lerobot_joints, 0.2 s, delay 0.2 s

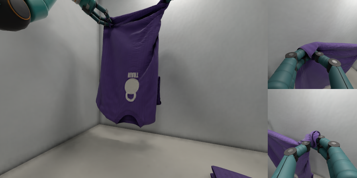R joints 111 38 -29 82 35 -86 129, 604 -64 711, 97 18 -14, 18 -98 0, 0, tips 0 -3 145, 12 4 148, -12 3 147. L joints 104 39 14 53 -130 81 -109, 677 248 699, 83 -53 -16, -54 -84 2, 0, tips 0 5 146, 12 -4 148, -12 -6 147. Torso joints 480. Base. Head 10 0. Camera 197 16 308, 99 17 0, 17 -99 0
{"right_j1.pos": 111.5, "right_j2.pos": 37.8, "right_j3.pos": -28.9, "right_j4.pos": 82.5, "right_j5.pos": 35.0, "right_j6.pos": -85.8, "right_j7.pos": 129.3, "right_grip.pos": 0, "right_thumb_x.pos": 0.0, "right_thumb_y.pos": -3.1, "right_thumb_z.pos": 145.4, "right_index_x.pos": 11.5, "right_index_y.pos": 4.4, "right_index_z.pos": 147.5, "right_middle_x.pos": -11.5, "right_middle_y.pos": 2.5, "right_middle_z.pos": 146.6, "left_j1.pos": 103.6, "left_j2.pos": 39.1, "left_j3.pos": 13.6, "left_j4.pos": 53.2, "left_j5.pos": -130.0, "left_j6.pos": 81.3, "left_j7.pos": -108.8, "left_grip.pos": 0, "left_thumb_x.pos": 0.0, "left_thumb_y.pos": 4.8, "left_thumb_z.pos": 146.4, "left_index_x.pos": 11.5, "left_index_y.pos": -4.2, "left_index_z.pos": 147.8, "left_middle_x.pos": -11.5, "left_middle_y.pos": -6.3, "left_middle_z.pos": 147.3, "t1.pos": 480.3, "forward.pos": 0.0, "left.pos": 0.0, "turn_left.pos": 0.0, "pan.pos": 9.9, "tilt.pos": 0.0}

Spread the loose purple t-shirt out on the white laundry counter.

{"right_j1.pos": 111.5, "right_j2.pos": 37.8, "right_j3.pos": -28.9, "right_j4.pos": 82.5, "right_j5.pos": 35.0, "right_j6.pos": -85.8, "right_j7.pos": 129.3, "right_grip.pos": 0, "right_thumb_x.pos": 0.0, "right_thumb_y.pos": 27.6, "right_thumb_z.pos": 123.8, "right_index_x.pos": 11.5, "right_index_y.pos": -22.5, "right_index_z.pos": 130.9, "right_middle_x.pos": -11.5, "right_middle_y.pos": -22.3, "right_middle_z.pos": 131.0, "left_j1.pos": 103.6, "left_j2.pos": 39.1, "left_j3.pos": 13.6, "left_j4.pos": 53.3, "left_j5.pos": -130.0, "left_j6.pos": 81.3, "left_j7.pos": -108.7, "left_grip.pos": 0, "left_thumb_x.pos": 0.0, "left_thumb_y.pos": -28.9, "left_thumb_z.pos": 122.6, "left_index_x.pos": 11.5, "left_index_y.pos": 23.3, "left_index_z.pos": 131.0, "left_middle_x.pos": -11.5, "left_middle_y.pos": 20.3, "left_middle_z.pos": 131.7, "t1.pos": 480.4, "forward.pos": 0.1, "left.pos": 0.0, "turn_left.pos": 0.0, "pan.pos": 10.0, "tilt.pos": 0.0}
